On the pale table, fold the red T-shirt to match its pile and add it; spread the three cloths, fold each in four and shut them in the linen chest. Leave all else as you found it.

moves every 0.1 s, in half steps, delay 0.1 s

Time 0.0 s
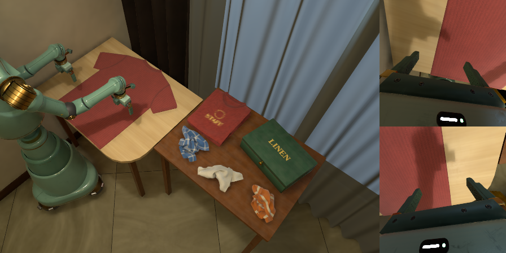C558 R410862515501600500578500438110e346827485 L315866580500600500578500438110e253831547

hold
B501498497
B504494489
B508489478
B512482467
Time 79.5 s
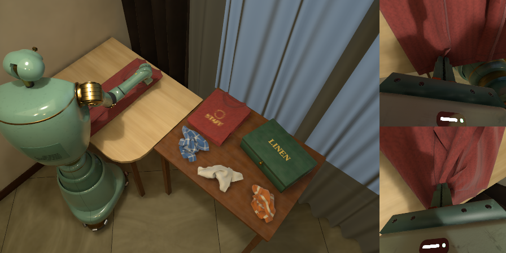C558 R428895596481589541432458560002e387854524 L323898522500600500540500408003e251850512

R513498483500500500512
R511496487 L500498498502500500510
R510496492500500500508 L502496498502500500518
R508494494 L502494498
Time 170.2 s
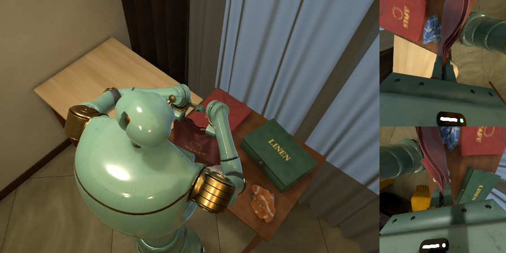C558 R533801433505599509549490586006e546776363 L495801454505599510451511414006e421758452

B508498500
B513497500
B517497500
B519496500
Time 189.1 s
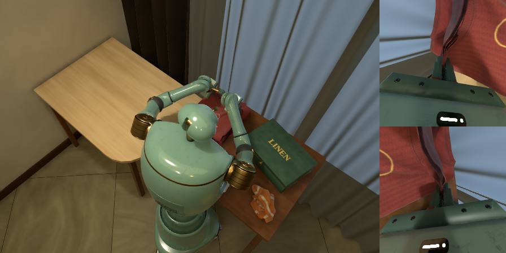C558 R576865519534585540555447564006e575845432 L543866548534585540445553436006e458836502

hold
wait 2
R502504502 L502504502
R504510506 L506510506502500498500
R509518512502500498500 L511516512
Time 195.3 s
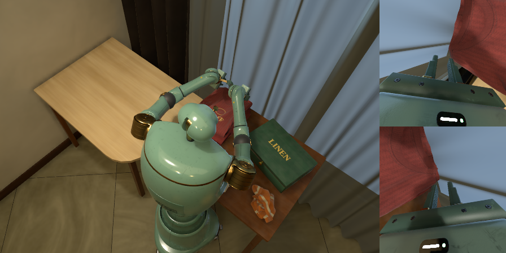C558 R592861539542576549549435558025e569835441 L559861567542577549451564441025e474827503

R498454496e438456501 L498452498e506454490
R498446496e444446503 L500444496e506452490
R500452498e458446502 L500450498e506454490
R500458500e472448501 L500458500e506456490
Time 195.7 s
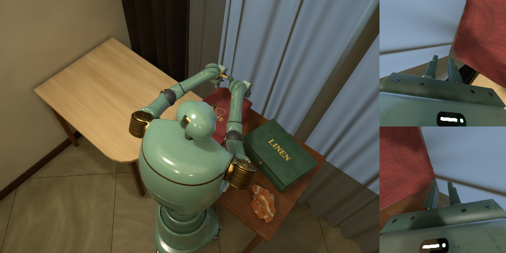C558 R592850538542576549549435558025e557824441 L559850567542577549451564441025e476817501

R500462500e486452499 L500464500e506458490
R500460498e494452498 L500462498e506458490
R498460498e498452498 L500462498e506458490
R498460500e498450498 L500460500e506456490
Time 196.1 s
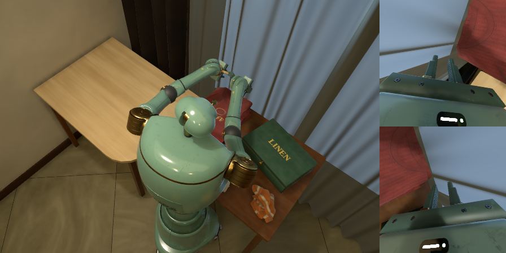C558 R592843538542576549549435558025e556817441 L559843567542577549451564441025e477810499

R500464500e500452498 L500464498e506458490
R500466498e500454498 L500466498e506460490
R500474498e502456496 L498474500e507462488
Re502470498 Le508476490
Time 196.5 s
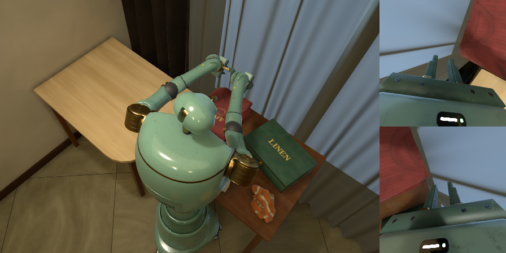C558 R592836538542576549549435558025e555806441 L559835567542577549451564441025e478801497

hold
hold
hold
hold
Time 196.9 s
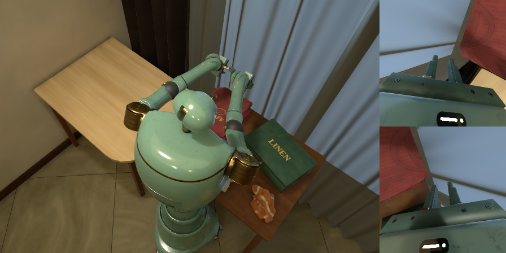C558 R592835539542576549549435558025e556802441 L559835567542577549451564441025e479798496

L493494482496498500500
L484494467492494502500
L474496447486488503500
L467496429480484503503
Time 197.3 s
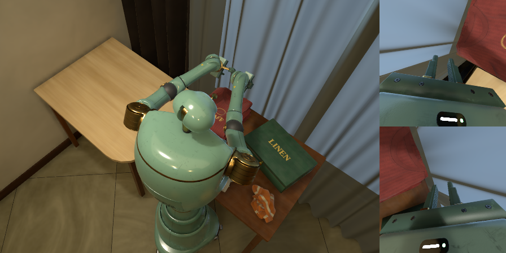C558 R592835538542576549549435558025e556802441 L557834563540579547452561437025e477800495

L462494422478484503500
L460494420478484505500
L460494420478484505500
L462494420478484505504
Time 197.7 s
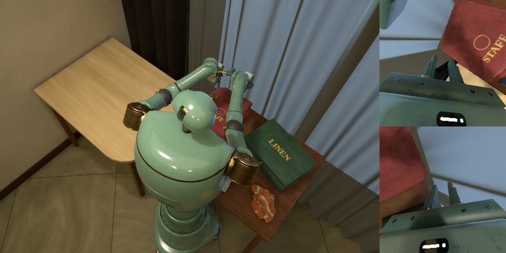C558 R592835538542576549549435558025e556802441 L547833544532587538460548422028e469810491

L464494418476482505500
L464494418476482505500
L464494420476484505500
L462494420476484505503
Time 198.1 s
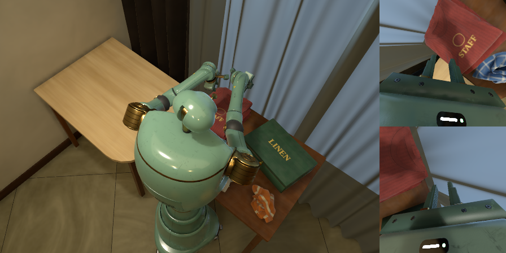C558 R592835538542576549549435558025e556802441 L540832529526592528469536412032e468815488

L462494420478484505500e470504507
L464492420478484505500e448478536
L464492420476484505500e438458553
L462494418476484505504e438450551
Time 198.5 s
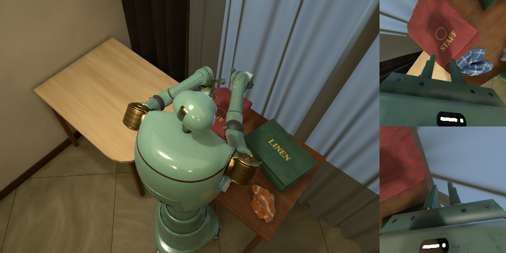C558 R592835538542576549549435558025e556802441 L533830512522596517479521405035e462816489

L460494416474482505500
L460492418474484505500
L469494435480488503500
L480496457486492503500
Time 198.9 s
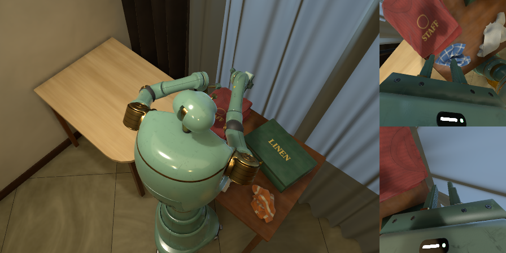C558 R592835538542576549549435558025e556802441 L524829494518598502492504400039e449807498

L491498476492496502500
hold
hold
hold
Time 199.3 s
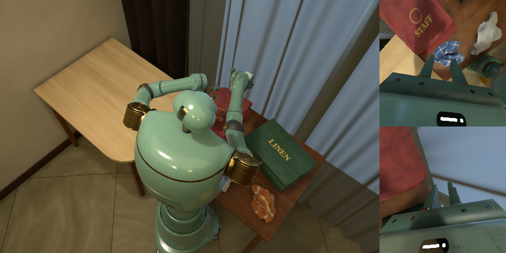C558 R592835538542576549549435558025e556802441 L523829491517599499493501400039e448805499

hold
hold
L500498500
hold
hold
L500498498
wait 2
R506496498500500498500
R518490497499498488500
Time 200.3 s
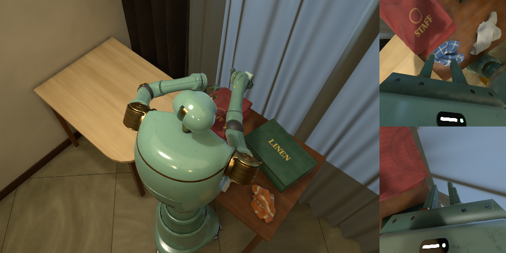C558 R592835538542576549549435558025e556802441 L523829491517599499493500400039e449805499

R538482496497494476500
R556472493494490462500
R570460491491486446500
R578446488487484433500
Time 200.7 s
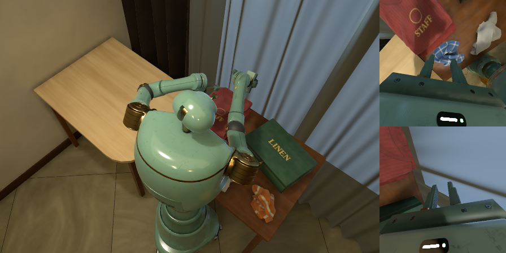C558 R602830537556567549531428563025e558803440 L523829491517599499493500400039e449805499

R582428488482482421500
R575414486478480409500
R559398487471478395500
R532386491465478384500
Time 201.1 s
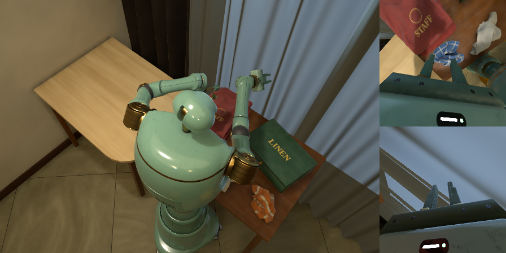C558 R618812534581525553469443576024e565810434 L523829491517599499493500400039e449805499

R504368498460478368500
R456376504455476356500
R402406513455470356500e552534450
R373444516462466374500e546530452
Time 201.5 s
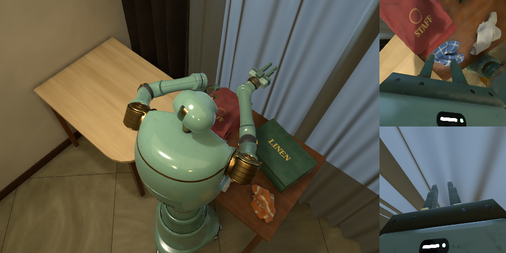C558 R610787535563466569435524572025e576817425 L523829491517599499493500400039e449805499

R367476516469462395500e542522458
R376500512474458419500e538514464
R390518505475456439500e533508468
R398528499472454449500e531504471
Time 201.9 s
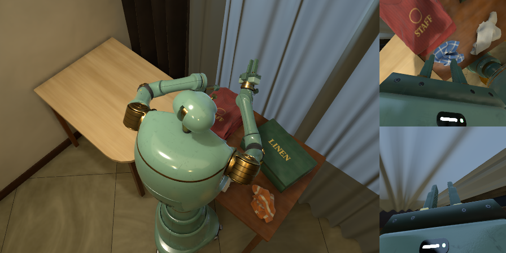C558 R583786538514457589451575544025e582821418 L523829491517599499493500400039e449805499

R403538490470454455500e531504473
R413548480468456459500e531502475
R422560470464458460500e531500475
R430570459462460458500e531498475
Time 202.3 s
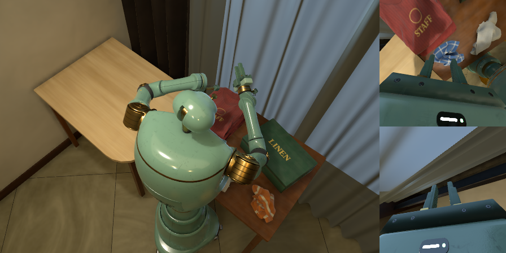C558 R565797535474482595470595510025e587822412 L523829491517599499493500400039e449805499

R442578449460462458500e529498475
R455584438460466456500e529498475
R473586431460470454500e527498475
R489588426458474454500e523498477
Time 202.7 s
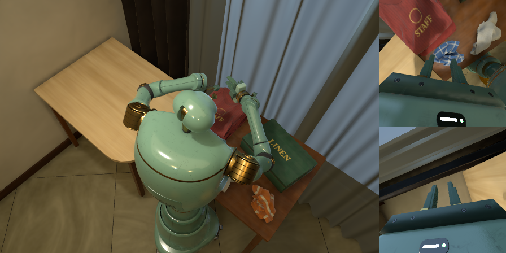C558 R555815522453522585505597478025e593822406 L523829491517599499493500400039e449805499

R504584422458478454500e521496479
R520582419460482452500e521496479
R532574418462486454500e521496479
R542564420464488454500e519496481
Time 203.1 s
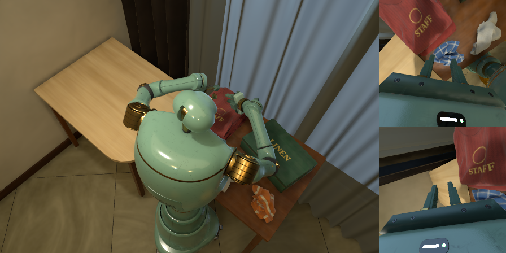C558 R558831507456556570537582457025e596822402 L523829491517599499493500400039e449805499

R552554421466490454500e517496483
R561546425468494453500e515496483
R565536429472496455500e513496483
R565524435474496457500e513494483
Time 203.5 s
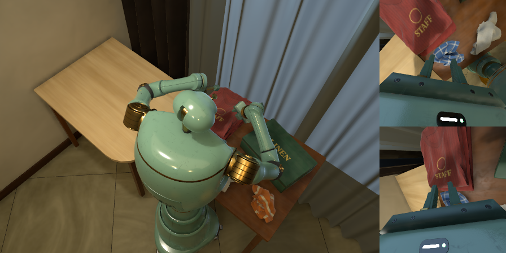C558 R571843489480585549566549443025e600822396 L523829491517599499493500400039e449805499

R563514441478498461500e511494487
R562508447480500463500e511496487 L500500500
R558504453482500465500e510498490
R552498460487500469500e508496490
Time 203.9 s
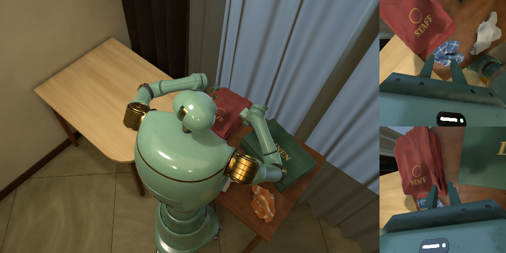C558 R583845479501592538575524439025e602821393 L523829491517599499493500400039e449805499

R544494466489500474500e506498492
R537494470491502478500e506498494
R529494479493502482500e504498496
R521494485493500486500e502498498
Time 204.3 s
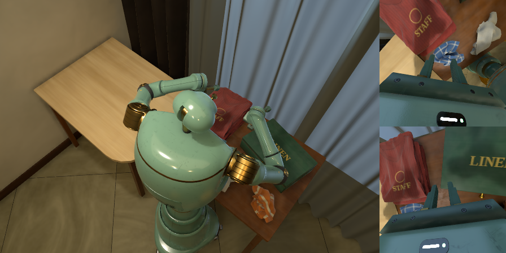C558 R593844471520593531578504438025e604820391 L523829491517599499493500400039e449805499

R514496491496500492500
R506498496
hold
hold
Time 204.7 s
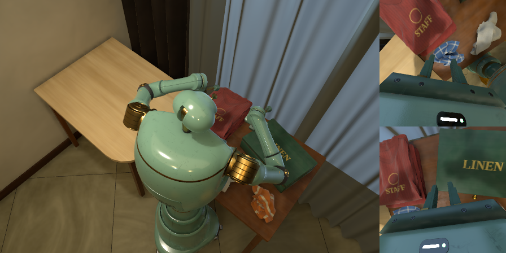C558 R595844470523593529578500438025e604820390 L523829491517599499493500400039e449805499

hold
hold
hold
R498500500
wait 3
R496498500498494500500 L500500500500504500500
R492500500496486498500 L500502502502508502497
R488502503494478498500 L498504504504514502500
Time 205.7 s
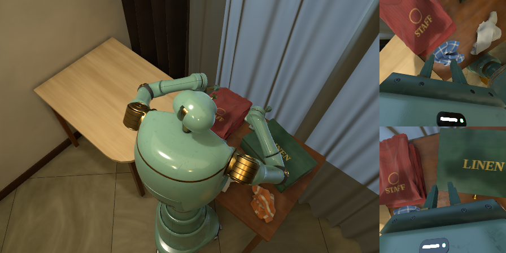C558 R594844470522593529580499440025e604820391 L523829491517599499491501400038e449805499

R486502505490472498497 L498506506504518504500
R482504507488468499500 L498510510504518504500
R480506509490468496500 L499514512504520504495e502502500
R478508511490468496500 L499518514504520504500e500504498
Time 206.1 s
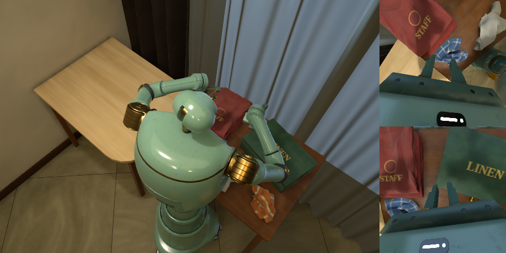C558 R591845471518595526591494459022e604819394 L523831493514599500478503402031e449806498

R476508511490468498500 L499520516506520504500
R474508511490466498500 L499522516506520504500
R475510513490466498500 L499522518504520504496
R473512515490468498500 L497524520504520504500
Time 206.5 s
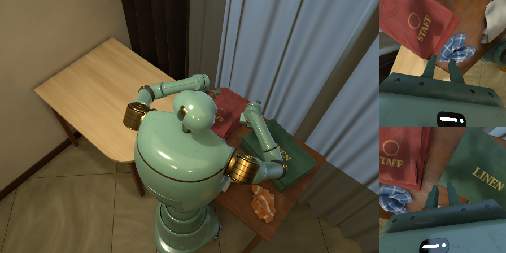C558 R587847474514596523597490480022e603818397 L523835496512599502465506406031e450808497

R471514515488468497500 L497528522506520504497e498506496
R471514515490468496500 L499528522506520504500
R471514515490468498500 L499528522504520504500
R469514515490468498500e475504527 L499530522504520504500
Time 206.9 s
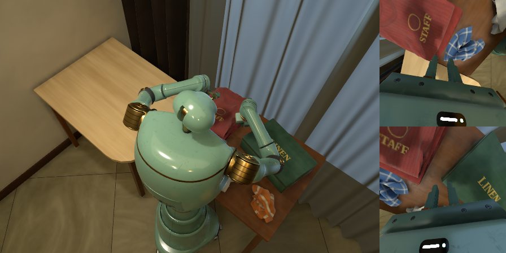C558 R580850478511598518599488508022e599818405 L523842501508600504449507414024e450811495

R469516517490466496497 L497532524506520504496
R469516519490468496500 L497532526506518504500
R465518520490468498500 L499532526504516502500
R459524526494466500500 L499538532
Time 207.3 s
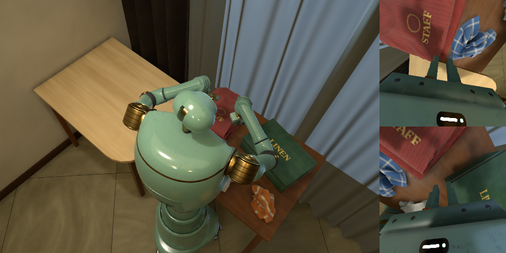C558 R574853481509599512594487530019e595818410 L522848506506600506438508422020e451814492

R453530532496466498500 L498544540502502500500
R448536536496466498500 L498552546
R446538539496466500500 L496554548502500500496
R452542534496466500497 L498554544
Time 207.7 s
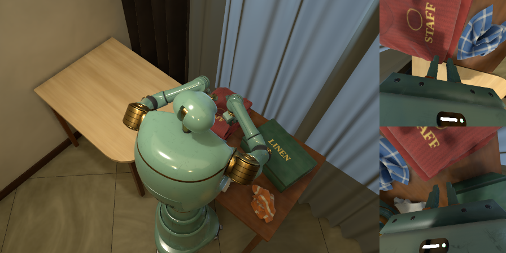C558 R564860488507599509583489554019e587818417 L522857515506600506435508424020e452818489

R459544526496468498500 L500554536
R473542515498474498500 L499552522
R484540507500480500500 L498548510
R492540500500488500500 L500544502
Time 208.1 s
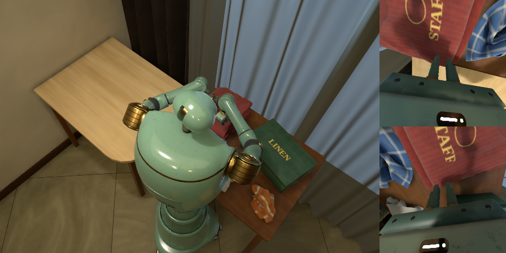C558 R556869494506600506569491572016e579818423 L522869522505600506435508424016e454820487

R496540496 L500540500
R498538496 L498538498
R496538496 L498538496
R496538494 L496538494
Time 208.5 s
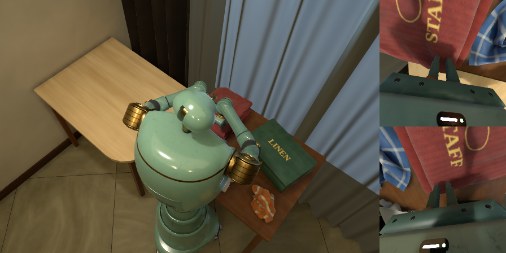C558 R555879494506600506565491576016e576819423 L521880523506600506435509424016e455822484

R498536494 L496534494
R498528496 L496526492
R498520498 L496516494
R498510498 L498508496
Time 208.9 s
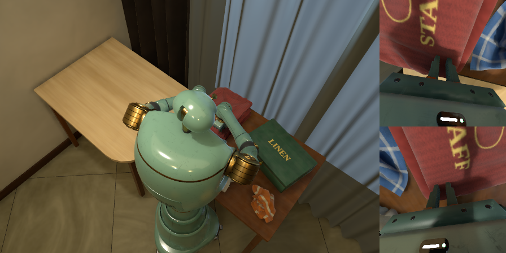C558 R554886493506600506565491576016e575820422 L521886522506600507435509424016e455823483

hold
hold
hold
R500502498 L500502500
R500506498 L500506500
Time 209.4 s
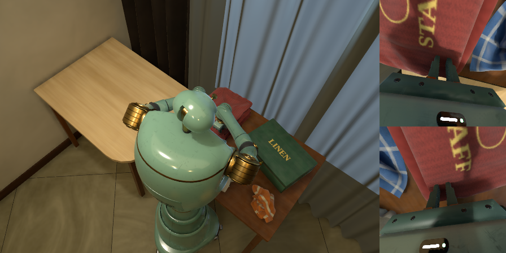C558 R554887493506600507565491576016e574821422 L521887521506600507435509424016e455823482

R500506500 L500508500
R500506500 L500506500
R500504500
L500504498
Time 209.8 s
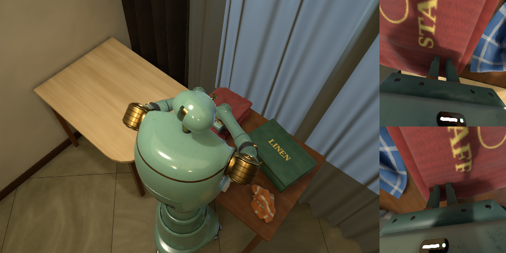C558 R554888493506600507565491576016e574821422 L521888521506600507435509424016e455824482

hold
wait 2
R498500498 L496502498
R496500494 L494502494
R494500490 L492504490
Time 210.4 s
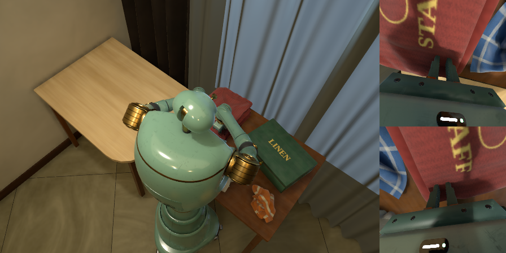C558 R553889493506600507565491576016e574821421 L520888521506600507435509424016e454824482

R489500488 L489502486
R487500487 L487502487e487510489
R489502486 L487502487
R489502486 L487502485
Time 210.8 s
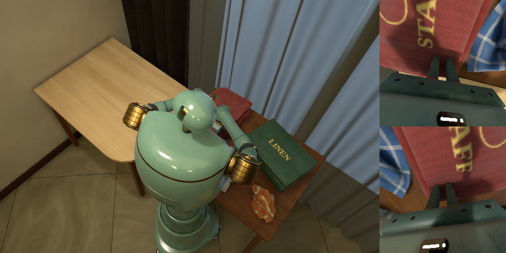C558 R551889490506600507565491576016e574823420 L518889519506600507435509424016e451825480

R489500486 L487500487
R492498490 L489502488
R494500492 L494502492
L496500496
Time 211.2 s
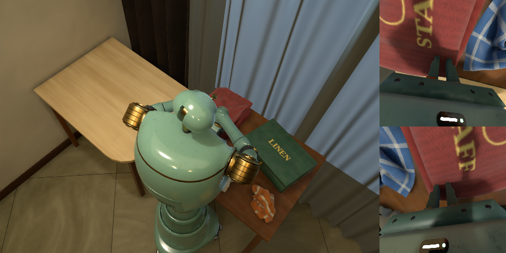C558 R550889488506600507565491576016e574824418 L516889516506600507435509424016e449826479

hold
hold
hold
hold
R500488500 L500490500
